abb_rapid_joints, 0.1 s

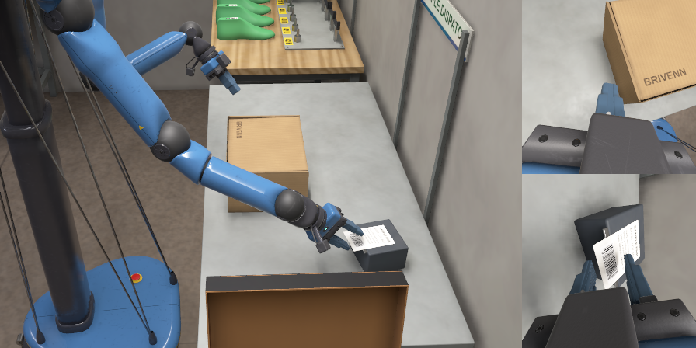R joints 24 30 44 44 -36 -149, 716 -398 87, 77 10 -63, 63 8 77, 42. L joints 16 -10 122 29 -81 -43, 479 217 205, 58 -34 -74, -51 -86 0, 0. Torso joints 786. Base. Camera 324 -1532 1137, 11 80 -59, 99 -13 1
T_ROB_R: MoveAbsJ [23.8,29.9,43.7,43.7,-35.6,-148.7], vmax, fine, tool0;
T_ROB_R: g_MoveTo 42.1;
T_ROB_L: MoveAbsJ [15.9,-10.4,122.4,29.3,-81.3,-42.9], vmax, fine, tool0;
T_ROB_L: g_MoveTo 0.0;
Set_torso [785.7];
Set_base [0.0,0.0,0.0];

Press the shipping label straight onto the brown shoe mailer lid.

T_ROB_R: MoveAbsJ [23.4,30.3,44.6,42.1,-36.2,-146.7], vmax, fine, tool0;
T_ROB_L: g_MoveTo 0.3;
Set_base [-0.2,0.0,0.0];
